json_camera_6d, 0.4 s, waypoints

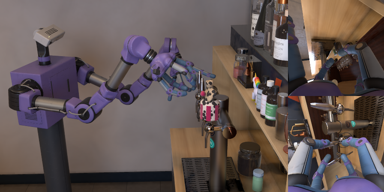R 182 -45 1591, 80 60 7, -27 26 93, 59, tips 0 -40 179, 40 0 179, 0 39 179, -40 0 179. L 255 -28 2033, 43 90 -10, 53 -16 83, 26, tips 0 22 163, 146 0 158, 0 -23 163, -144 0 160. Camera 1012, -4 -93 -36
{"right": {"position": [0.182, -0.045, 1.591], "rotation": [-0.534, 0.760, -0.370, -0.275, 0.258, 0.926], "gripper": 0.059, "thumb": [0.000, -0.040, 0.179], "index": [0.040, 0.000, 0.179], "middle": [0.000, 0.039, 0.179], "ring": [-0.040, 0.000, 0.179]}, "left": {"position": [0.255, -0.028, 2.033], "rotation": [-0.731, 0.411, 0.544, 0.529, -0.163, 0.833], "gripper": 0.026, "thumb": [0.000, 0.022, 0.163], "index": [0.146, 0.000, 0.158], "middle": [0.000, -0.023, 0.163], "ring": [-0.144, 0.000, 0.160]}}

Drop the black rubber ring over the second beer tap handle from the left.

{"right": {"position": [0.142, -0.048, 1.601], "rotation": [-0.534, 0.760, -0.370, -0.275, 0.258, 0.926], "gripper": 0.070, "thumb": [0.000, -0.045, 0.179], "index": [0.045, 0.000, 0.179], "middle": [0.000, 0.045, 0.179], "ring": [-0.045, 0.000, 0.179]}, "left": {"position": [0.255, -0.029, 2.033], "rotation": [-0.733, 0.404, 0.547, 0.531, -0.163, 0.831], "gripper": 0.025, "thumb": [0.000, 0.022, 0.163], "index": [0.146, 0.000, 0.158], "middle": [0.000, -0.023, 0.163], "ring": [-0.147, 0.000, 0.156]}}
